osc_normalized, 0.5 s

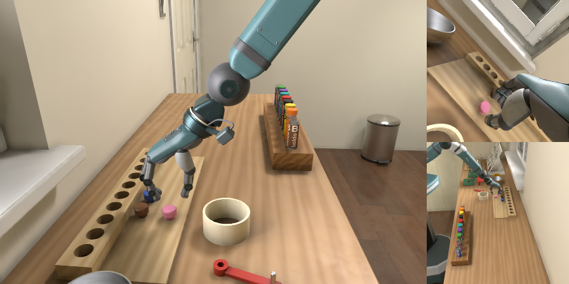R 600 329 63, 0 0 -100, 86 50 0, 37, tips 15 21 124, 24 73 125, 6 73 125. Base. Camera 257 750 394, 46 -80 -39, -87 -50 -1

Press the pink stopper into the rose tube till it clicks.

[0.000, 0.040, -0.017, 0.001, -0.001, 0.021, 0.22, 0.000, 0.000, 0.000, 0.000, 0.000, 0.000, 0.000, 0.000, 0.000, 0.000, 0.000, 0.000]
